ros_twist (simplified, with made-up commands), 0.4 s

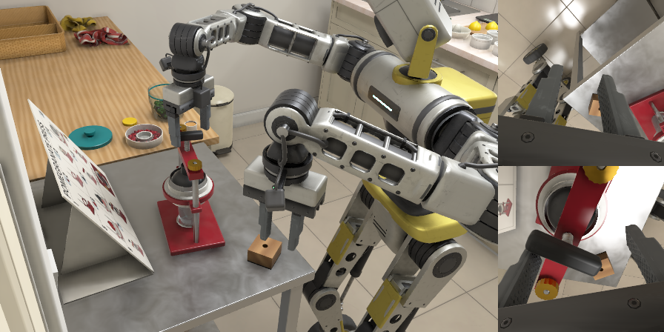R 509 -121 261, -1 0 -100, -82 -57 1, 85. L 465 281 293, 0 0 -100, 69 -72 0, 36. Base. Camera 720 794 803, -30 -77 -56, -94 33 4

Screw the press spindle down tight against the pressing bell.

right_twist: {linear: {x: 0.015, y: -0.025, z: 0.000}, angular: {x: 0.00, y: -0.01, z: 0.19}}
right_gripper: {position: 0.085}
left_twist: {linear: {x: 0.000, y: 0.000, z: 0.000}, angular: {x: 0.00, y: 0.00, z: 0.00}}
left_gripper: {position: 0.036}
cmd_vel: {linear: {x: 0.000, y: 0.000}, angular: {z: 0.000}}
